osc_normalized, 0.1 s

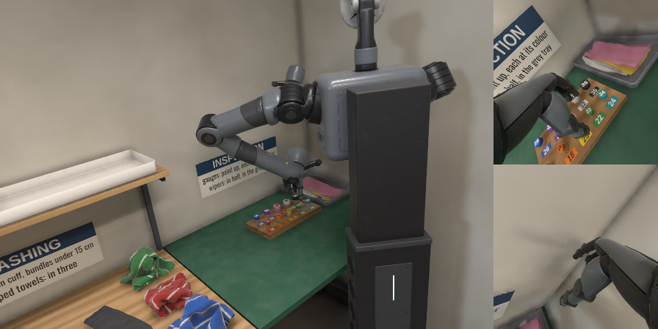R 635 155 453, 39 3 -92, 91 -19 37, 54, tips 16 -2 124, 28 93 125, 6 43 74, -13 40 67. L 353 202 117, 1 -6 -100, -96 -28 1, 64, tips 16 -7 124, 27 -87 125, 6 -87 125, -13 -40 66. Base. Camera -1007 341 770, 94 4 -34, -1 -99 -13

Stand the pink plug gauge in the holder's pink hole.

[0.000, 0.000, 0.000, 0.000, 0.000, 0.000, -0.12, 0.000, 0.000, 0.000, 0.000, 0.000, 0.000, 0.000, 0.000, 0.000, 0.000, 0.000, 0.000, -0.038, -0.085, 0.017, 0.014, 0.010, 0.022, -0.66, 0.000, 0.000, 0.000, 0.000, 0.000, 0.000, 0.000, 0.000, 0.000, 0.000, 0.000, 0.000, 0.000, 0.000, 0.000]
